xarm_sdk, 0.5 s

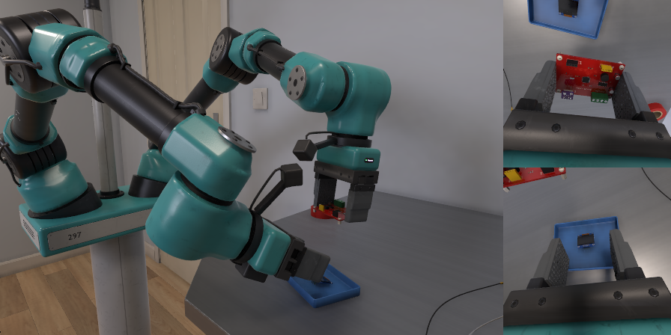R 793 -22 54, 27 84 -48, 95 -31 0, 52. L 783 84 104, -4 -10 -99, -95 30 1, 69. Camera 1060 -379 274, -71 67 -19, 69 73 -1
right.set_servo_cartesian([793.1, -21.9, 53.5, 179.8, -61.4, 72.1])
right.set_gripper_position(473)
left.set_servo_cartesian([783.0, 83.9, 103.7, 179.4, -6.5, -107.3])
left.set_gripper_position(622)

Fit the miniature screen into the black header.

right.set_servo_cartesian([793.4, -19.2, 49.6, 179.8, -61.4, 72.3])
right.set_gripper_position(319)
left.set_servo_cartesian([782.7, 83.8, 104.3, 179.5, -6.4, -107.2])
left.set_gripper_position(506)
